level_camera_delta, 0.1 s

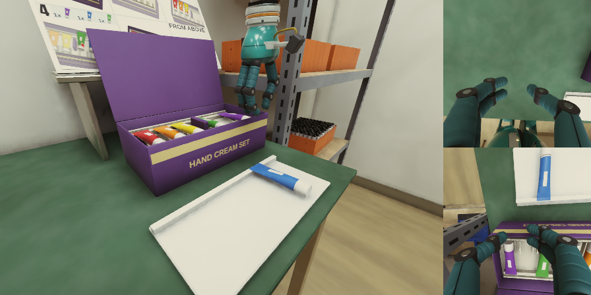R 83 86 406, 6 100 7, -73 9 -67, 31, tips 0 -25 145, 12 24 147, -12 24 147. L -297 70 112, 1 100 -1, 72 0 69, 31, tips 0 25 145, 12 -24 146, -12 -24 146. Base. Head -25 25. Camera 215, 0 42 91, 100 0 0

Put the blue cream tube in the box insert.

R517501453496499504501t500500500i500500500m500500500 L500500500500500500501t500500500i500500500m500500500 B500500500 E500500
